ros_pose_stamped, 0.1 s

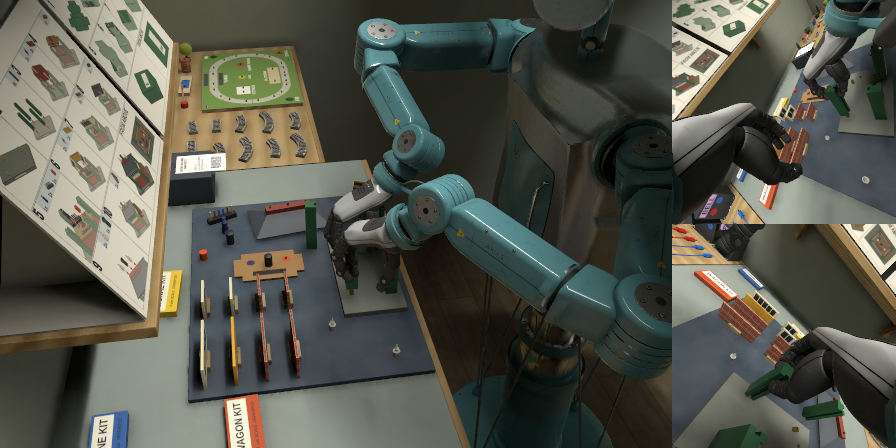R 463 42 135, 5 0 -100, 100 0 5, 16, tips 15 32 124, 21 63 125, 5 63 125. L 469 214 213, 4 -3 -100, -76 64 -5, 35, tips 15 -22 124, 21 -72 125, 4 -72 125. Base. Camera 634 1006 915, -12 -79 -60, -99 15 -1
right_pose: {position: {x: 0.4627, y: 0.0421, z: 0.1348}, orientation: {x: 0.707, y: 0.706, z: 0.020, w: 0.019}}
right_gripper: {position: 0.0162}
right_thumb: {thumb_x: 0.0152, thumb_y: 0.0319, thumb_z: 0.1240}
right_index: {index_x: 0.0215, index_y: 0.0632, index_z: 0.1251}
right_middle: {middle_x: 0.0045, middle_y: 0.0631, middle_z: 0.1251}
left_pose: {position: {x: 0.4688, y: 0.2135, z: 0.2126}, orientation: {x: -0.422, y: 0.906, z: -0.023, w: 0.012}}
left_gripper: {position: 0.0349}
left_thumb: {thumb_x: 0.0149, thumb_y: -0.0220, thumb_z: 0.1243}
left_index: {index_x: 0.0208, index_y: -0.0718, index_z: 0.1253}
left_middle: {middle_x: 0.0038, middle_y: -0.0720, middle_z: 0.1253}
base: {forward: 0.0000, left: 0.0000, turn_left: 0.000}

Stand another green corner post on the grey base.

right_pose: {position: {x: 0.4618, y: 0.0417, z: 0.1339}, orientation: {x: 0.701, y: 0.713, z: 0.019, w: 0.022}}
right_gripper: {position: 0.0016}
right_thumb: {thumb_x: 0.0172, thumb_y: 0.0459, thumb_z: 0.1200}
right_index: {index_x: 0.0206, index_y: 0.0538, index_z: 0.1221}
right_middle: {middle_x: 0.0047, middle_y: 0.0586, middle_z: 0.1235}
left_pose: {position: {x: 0.4687, y: 0.2134, z: 0.2128}, orientation: {x: -0.422, y: 0.906, z: -0.023, w: 0.012}}
left_thumb: {thumb_x: 0.0151, thumb_y: -0.0225, thumb_z: 0.1243}
left_index: {index_x: 0.0208, index_y: -0.0721, index_z: 0.1255}
left_middle: {middle_x: 0.0039, middle_y: -0.0721, middle_z: 0.1252}
base: {forward: -0.0001, left: 0.0000, turn_left: 0.000}
